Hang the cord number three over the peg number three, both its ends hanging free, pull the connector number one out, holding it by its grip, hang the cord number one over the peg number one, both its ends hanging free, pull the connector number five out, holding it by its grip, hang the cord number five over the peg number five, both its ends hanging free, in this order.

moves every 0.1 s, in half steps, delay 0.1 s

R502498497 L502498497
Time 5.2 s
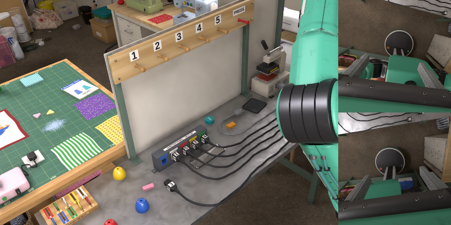C536 R625617499500600500576500565110e714590508 L579597433500600500576501565110e552584356

B503502500
B510509500
R497500500 B520517500
B529524501
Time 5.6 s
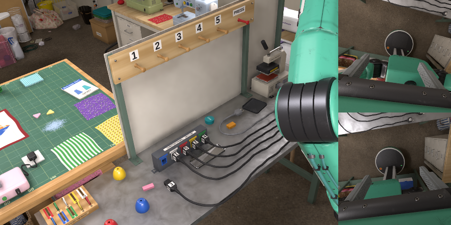C536 R621617500499600500576501565110e708590509 L575596434499600500576501565110e546584357

B537531501
B542536501
B546538501
B547539501
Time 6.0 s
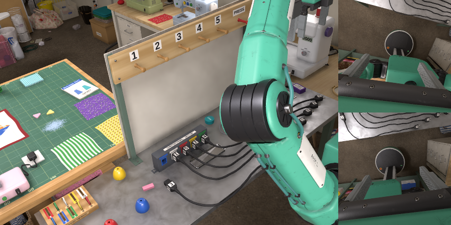C536 R598617503500600499576500565110e690590512 L552597437500600499575501566110e529585360

B545538501
L505498496 B542535501
B537531501
B530525501
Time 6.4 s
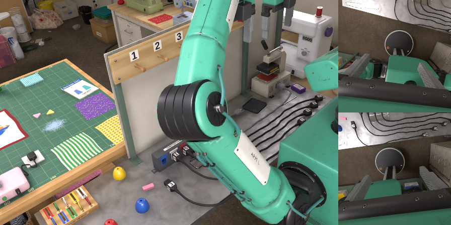C536 R573617507500600500575500566110e665590516 L527597441500600500575500566110e504584363

B521518500
B511509500
hold
hold
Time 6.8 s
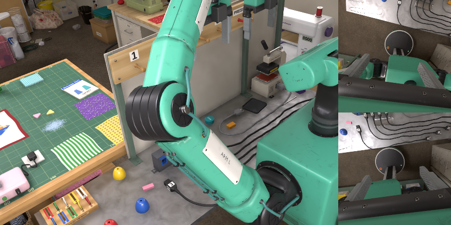C536 R562617508501600500575500566110e652590518 L516597442500600500575500566110e492584365

hold
hold
hold
hold
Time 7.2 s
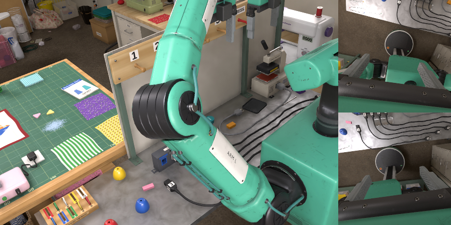C536 R564617509500600500575500566110e652590518 L518597443500600500575501566110e492584365

hold
hold
hold
hold
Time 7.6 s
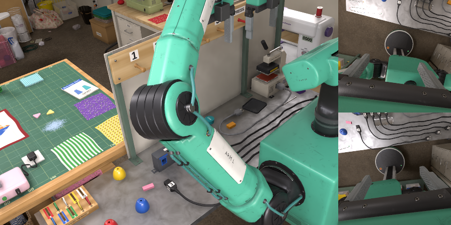C536 R564617508500600500575500566110e652590518 L518597442500600500575501566110e492584365

E492505
E474518
E455531
E450534
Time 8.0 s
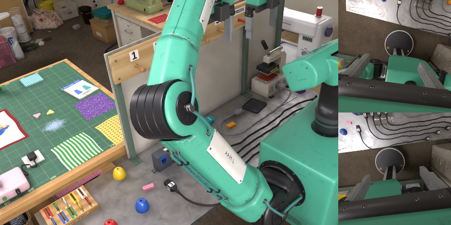C536 R563617509500600500575500566110e652590519 L518597443500600499575501566110e492584365

E464524
hold
hold
hold
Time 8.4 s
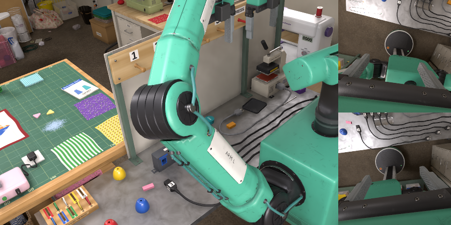C536 R563617509500600500575500566110e652590518 L518597443500600500575501566110e492584365

hold
hold
hold
R502516496500504500460 L496510498500500500460e481510507
R500538496500510500460e500514520 L489524499502500501460e464520507
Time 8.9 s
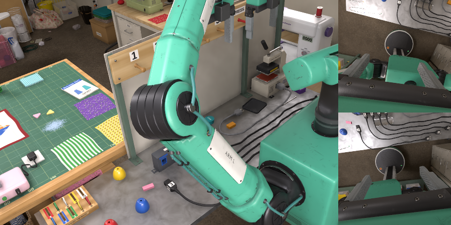C536 R563617508500600500576500565110e652590518 L518597443500600500575501566110e492584365

R496564494500518500460e500524533 L479544503504500502460
R494588493500524500460e503526532 L471562506503500503461
R496602489500526500464e499532539 L466570506503500503500
R497606488500528500500 L465570504505502504500
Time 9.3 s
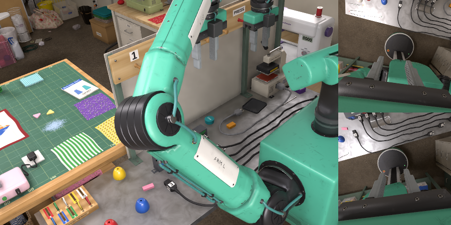C536 R562637507500600500586500551025e653596526 L511610444498600502575501566048e482591363

R496606489500528500500e492530536 L465572504505502503500e444544496
R496606489500528500500e487534538 L464574506505500503500e442548502
R493606490501528503500e484526530 L464572507505500504500e456542495
R495606491501528503500e483514518 L466572506505500504500e467536491
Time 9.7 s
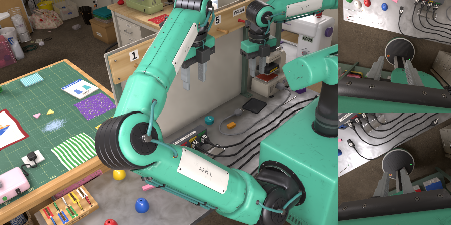C536 R561661505500600500595500531025e650602533 L503627446495600505576500565048e471600362

R498604490500528500500e476510513 L469572505505500504500e468534488
R498602490500528500500e468508512 L467570505505500504500e472536489
R496606489499528502500e461508513 L464572506505502503500e471536491
R493606490499528502500e454506514 L464572506505502503500e471536491
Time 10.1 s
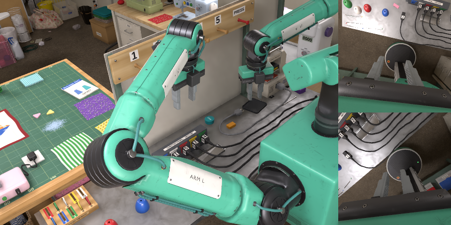C536 R560685503500600500600500510025e644604536 L495643447492599509576500565048e465608359

R495606491500528500500e444508512 L464572506505500504500e473536492
R495606491502528501500e438510511 L464572506e477536494
R497604492501528503500e434528523 L466572506505500504500e477536494
R497604492501528503500e437560546 L466572506505500504500e477536494
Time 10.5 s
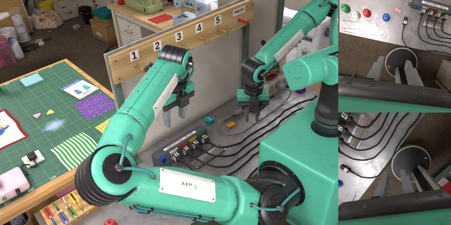C536 R559707501500600500600500491025e634605538 L488658449490599511576500565048e461614357

R497606492500526500500e436578552 L468570507505500504500e478536494
R497608492500528500500e438588548 L467572509505500504500e480538495
R497606492501528503500e445598547 L465572508505502504500e480538495
R495604491501528503500e449604543 L466570506505502504500e480536495
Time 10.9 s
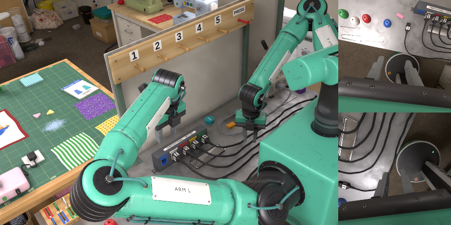C536 R558731500501600500595499470025e619621547 L480675451487598515577500564048e456622356

R495604491502528501500e457614540 L467570505505500504500e482536496
R497604492502528501500e462614531 L466572506505500504500e484536497
R499604493501528503500e475620526 L468574507505500504500e485534500
R498594495499526502500e481608518 L468570507505500504500e485534500
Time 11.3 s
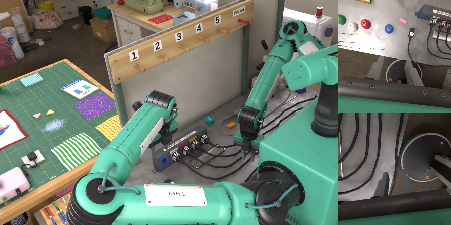C536 R556757497500600500585500448025e607652557 L471694452484597518577500564048e451632354

R498572495500520500500 L466570506505500504500e486534502
R500546496502512501500 L466572506505500503500
R502522496 L466572506505502503500e483550503
L466572506505502504500e483552503
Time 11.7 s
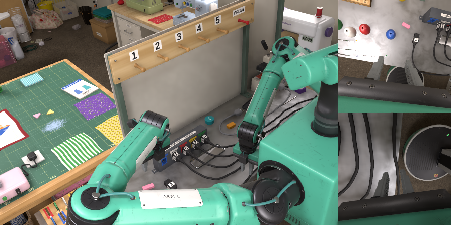C536 R556769496500600500579500439025e604662558 L464708454483596521577500563048e449639354

L466572506505500504500
L468570507505500504500e488540503
L468568507505500504500e488546503
L469564505505500504500
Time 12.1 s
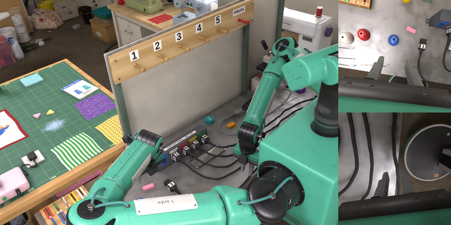C536 R556769496500600500579500439025e604663558 L456724455480595524578500563048e446649354

L478548505
L488528503
L497512501502500501500
hold
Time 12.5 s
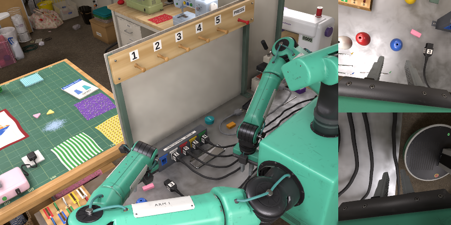C536 R556769496500600500579500439025e604663558 L451734456479594526578500563048e444655355

L503498499
hold
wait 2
L504496500
R504498500 L504494500
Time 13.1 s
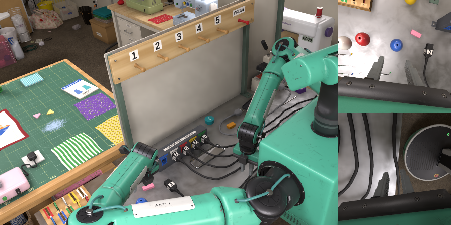C536 R556769496500600500579500439025e604663558 L451734456479594527578500563048e444655355

hold
hold
hold
R503510497e506518505
R506522496e507540503
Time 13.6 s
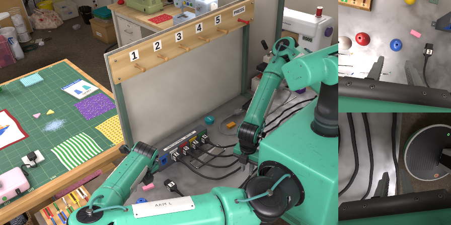C536 R556769496500600500579500439025e605664558 L451734456479594527578500563048e444655355

R508536497500502500500e509554504
R508544497
R506538496
R503528497
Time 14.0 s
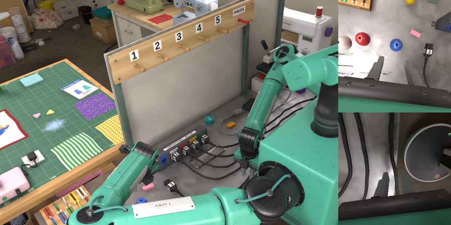C536 R557777496500600500579500439025e606674558 L451734456479594527578500563048e444655355

R503518499
R503512499
hold
hold
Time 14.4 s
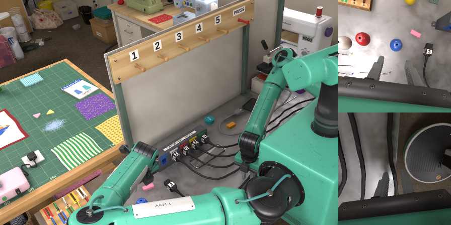C536 R557780495499600500579501439025e606676558 L452734456479594527578500563048e444655355

R503504499498502499492
R503500499498502499474
hold
hold
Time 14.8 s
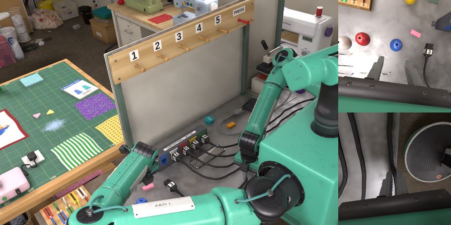C536 R557780495500600500578500438008e606676558 L451734456479594526578500563048e444655355

hold
hold
hold
R500482496
R496462494500502500500
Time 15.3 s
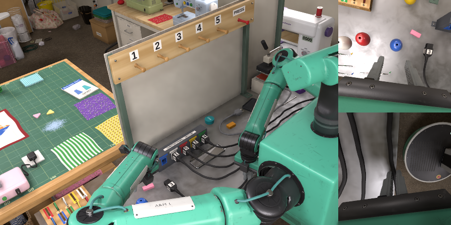C536 R557780495500600500578500438008e606675558 L451734456479594527578500563048e444655355

R488434492500504500500
R481410489500506500500e495440497
R480398486500508500500e494430495
R481396484500508500500e498430495
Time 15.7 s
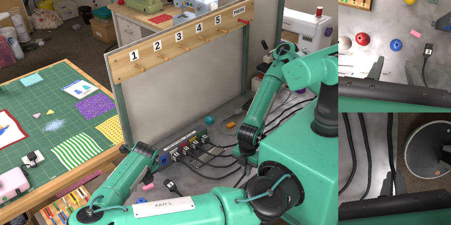C536 R554764494500600500576500435008e605663558 L451734456479594527578500563048e444655355

R480394486500508500500e500434491
R480394486498508499500e502438490
R480394486498508499500e503440488
R480394486500508500500e502438486
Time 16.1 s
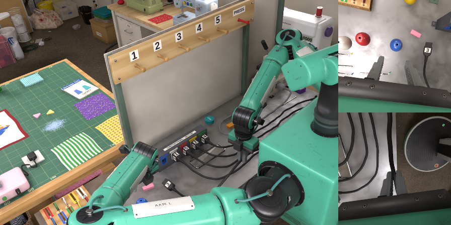C536 R549743491500600500572500431008e606652556 L451734456479594527578500563048e444655355

R480396486500508500500e501440483
R480396486500508500500e502444481
R479396488500508500500e502448481
R479394488500508500500e503448479
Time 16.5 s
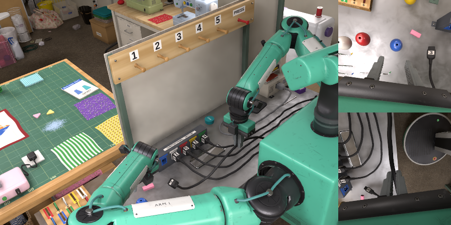C536 R544720488500600500568500427008e606638553 L451734456479594527578500563048e444655355

R479396493502508501500e505450480
R481398502504508502500e509454480
R484402517505504504500e518458484
R487408529508502506500e526464488
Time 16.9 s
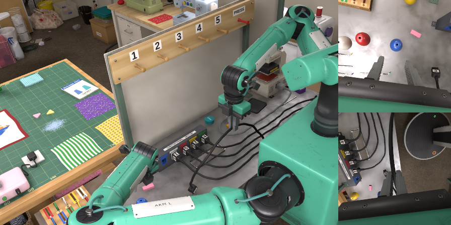C536 R538694488499600502563502422008e609624547 L451734456479594527578500563048e444655355

R486412544511502510500e531468490 L504498500
R485414557515500511500e533472491
R481414570518500513500e535476492
R478416580519500516500e532480493
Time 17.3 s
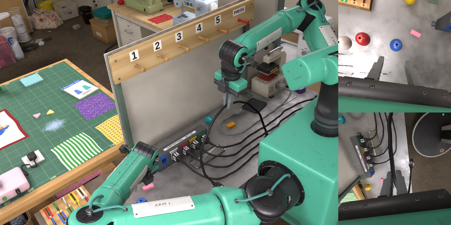C536 R535677497492599509562512422008e615619546 L451734456479594527578500563048e444655355

R475416592523500517500e533482495
R472420599525500518500e528488496
R469438605527500519500e524498500
R469458605527500522500e522506506
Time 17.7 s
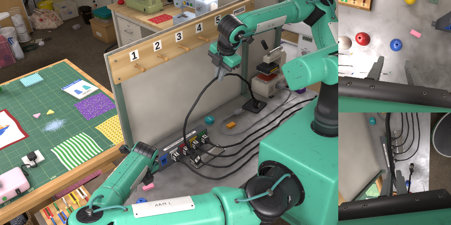C536 R527658520478594527559534427008e624615544 L451734456479594527578500563048e444655355

R470478603526500521500e519512511
R472490604526502521500e516518514
R473496596525500518500e511520514
R477496584523500517500
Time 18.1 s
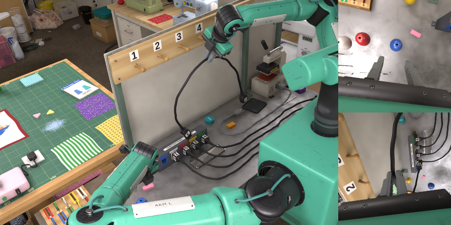C536 R519654543465583543551556435008e628618547 L451734456479594527578500563048e444655355

R480496572519500516500
R483498560516500512500
R487496547513500510500
R489496537511500510500
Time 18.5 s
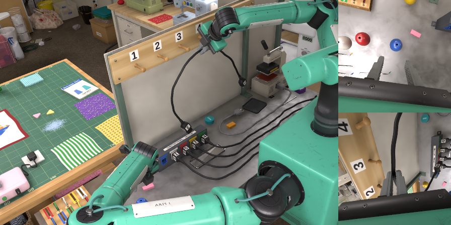C536 R515653557458574553546567442008e629621549 L451734456479594527578500563048e444655355

R495498524508500506500
R498498514
R500496504502500501500
R503496499502500501500
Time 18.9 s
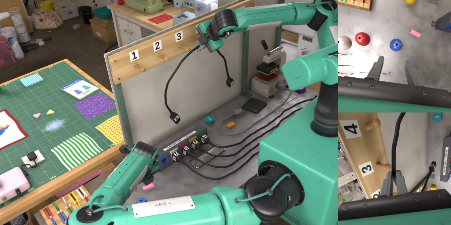C536 R513653563455569557543572446008e629623550 L451734456479594527578500563048e444655355

hold
hold
hold
hold
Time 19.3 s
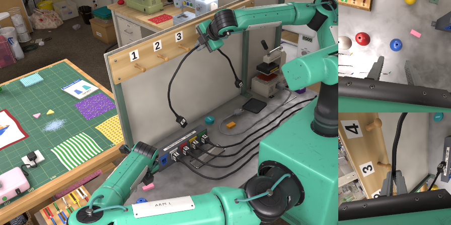C536 R513653563455568557542573446008e629623550 L451734456479594527578500563048e444655355

hold
R503498497
hold
hold
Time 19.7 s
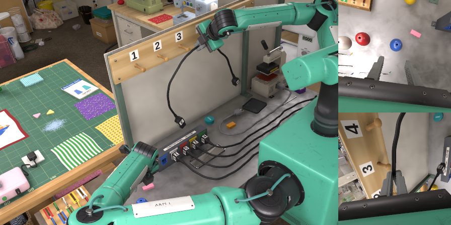C536 R513653563455569557543573446008e629623550 L451734456479594527578500563048e444655355

hold
hold
hold
hold
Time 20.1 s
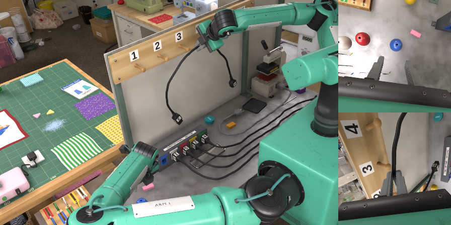C536 R513653563455569557543573446008e630623550 L451734456479594527578500563048e444655355

hold
hold
hold
hold
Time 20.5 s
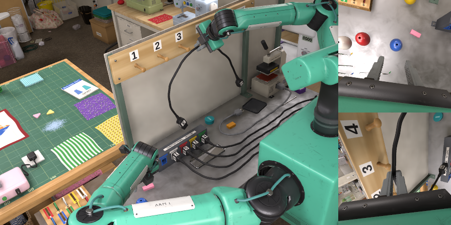C536 R513653563455569557543573446008e630623550 L451734456479594527578500563048e444655355

hold
hold
hold
hold
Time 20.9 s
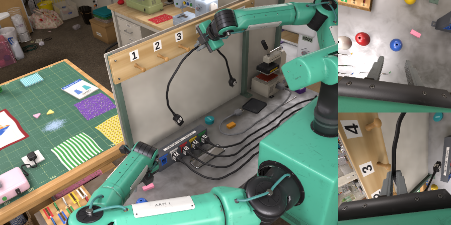C536 R513653563455569557543573446008e630623550 L451734456479594527578500563048e444655355

hold
hold
hold
hold
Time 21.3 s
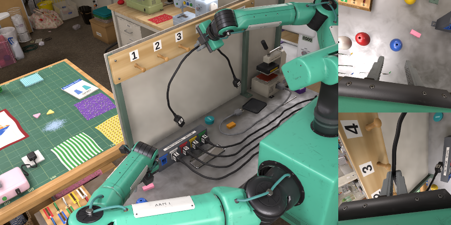C536 R513653563455569557543573446008e630623550 L451734456479594527578500563048e444655355

hold
hold
hold
hold
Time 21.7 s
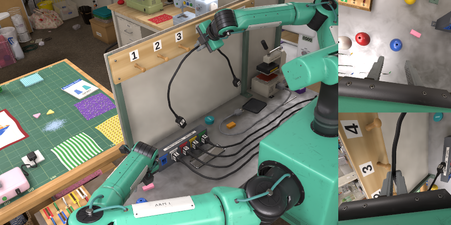C536 R513653563455569557543573446008e630623550 L451734456479594527578500563048e444655355

hold
hold
hold
hold
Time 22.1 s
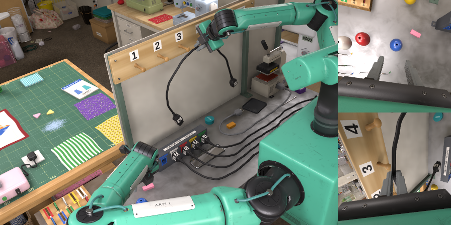C536 R513653563455569557543573446008e630623550 L451734456479594527578500563048e444655355

hold
hold
hold
hold
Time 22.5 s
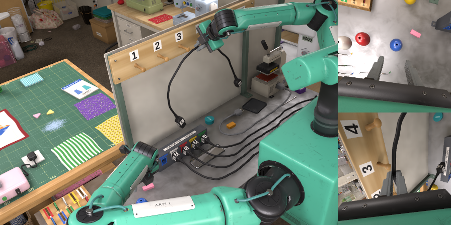C536 R513653563455569557543573446008e630623550 L451734456479594527578500563048e444655355

hold
hold
hold
hold
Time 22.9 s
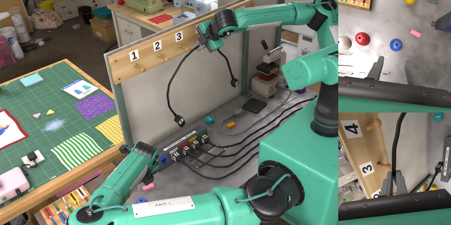C536 R513653563455569557543573446008e630623550 L451734456479594527578500563048e444655355

hold
hold
hold
hold
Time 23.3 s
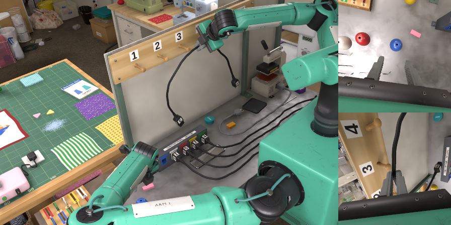C536 R513653563455569557543573446008e630623550 L451734456479594527578500563048e444655355

hold
hold
hold
hold
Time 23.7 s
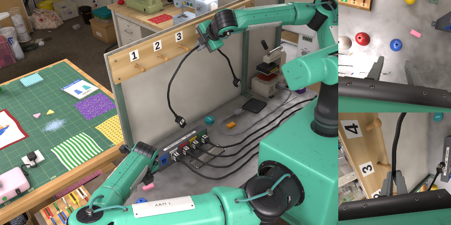C536 R513653563455569557543573446008e630623550 L451734456479594527578500563048e444655355

hold
hold
hold
hold
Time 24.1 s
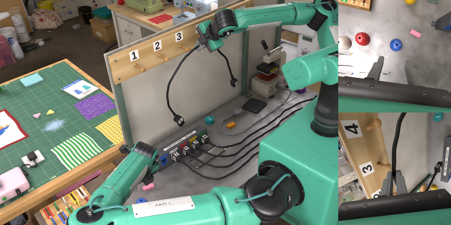C536 R513653563455569557543573446008e630623550 L451734456479594527578500563048e444655355

hold
hold
hold
hold
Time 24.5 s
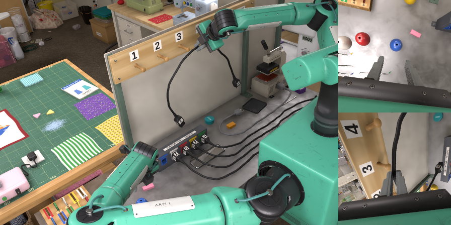C536 R513653563455569557543573446008e630623550 L451734456479594527578500563048e444655355

hold
hold
hold
hold
